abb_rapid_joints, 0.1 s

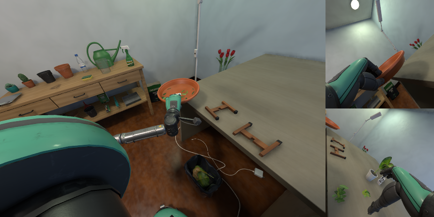R joints -2 29 58 120 89 -80 -44, 409 -452 942, 52 16 -84, 74 40 54, 96, tips 15 -12 123, 21 106 124, 4 106 125, -13 107 122, -28 104 102. L joints 9 54 -21 123 -39 -73 87, 543 370 850, 63 43 -65, -54 -36 -76, 0, tips 16 -41 124, 21 -54 126, 5 -52 126, -12 -58 120, -27 -54 108. Torso joints 179. Base. Head 43 31. Camera 157 61 1232, 50 58 -64, 67 -73 -14
T_ROB_R: MoveAbsJ [-2.4,29.2,58.4,120.3,89.0,-80.1,-43.8], vmax, fine, tool0;
T_ROB_R: g_MoveTo 96.0;
T_ROB_R: Set_thumb [15.0,-12.1,123.1];
T_ROB_R: Set_index [21.1,105.7,124.2];
T_ROB_R: Set_middle [4.0,106.3,125.3];
T_ROB_R: Set_ring [-12.5,106.7,121.6];
T_ROB_R: Set_little [-28.1,104.4,102.2];
T_ROB_L: MoveAbsJ [8.5,53.5,-21.3,123.5,-38.9,-73.0,86.5], vmax, fine, tool0;
T_ROB_L: g_MoveTo 0.0;
T_ROB_L: Set_thumb [15.7,-41.1,124.0];
T_ROB_L: Set_index [21.1,-53.6,126.1];
T_ROB_L: Set_middle [4.7,-52.2,125.6];
T_ROB_L: Set_ring [-11.8,-57.6,120.2];
T_ROB_L: Set_little [-27.4,-53.6,108.5];
Set_torso [179.0];
Set_base [0.0,0.0,0.0];
Set_head [43.1,31.4];

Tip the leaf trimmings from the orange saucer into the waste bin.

T_ROB_R: MoveAbsJ [-2.4,29.2,58.4,120.4,89.1,-80.1,-43.8], vmax, fine, tool0;
T_ROB_R: Set_thumb [14.9,-12.0,123.1];
T_ROB_L: MoveAbsJ [8.4,53.6,-21.3,123.5,-39.3,-73.0,86.7], vmax, fine, tool0;
T_ROB_L: Set_thumb [18.6,-81.1,100.0];
T_ROB_L: Set_index [18.5,-26.6,112.1];
T_ROB_L: Set_middle [5.0,-37.9,117.3];
T_ROB_L: Set_ring [-11.6,-55.9,119.6];
T_ROB_L: Set_little [-27.0,-52.7,108.2];
Set_base [-4.7,3.4,0.7];
